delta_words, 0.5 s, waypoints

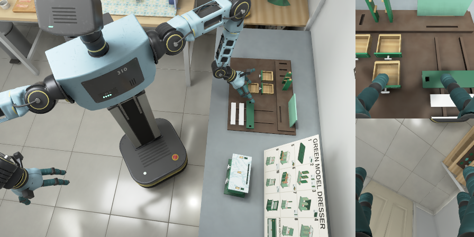R -494 823 148, 0 100 0, 89 0 46, 112, tips 19 -66 131, 19 66 131, -19 66 131, -19 -66 131. L 286 1135 677, 77 63 -11, -13 -1 -99, 112, tips 19 92 115, 19 -92 115, -19 -43 131, -19 43 131. Base. Camera 1261, -7 91 42, 100 7 0

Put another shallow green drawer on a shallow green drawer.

R right 0 tipaway 0 L right 24 down 42 away 63 ccw 1 tipleft 1t500499501i500500500m500500500r500499501 B500500500
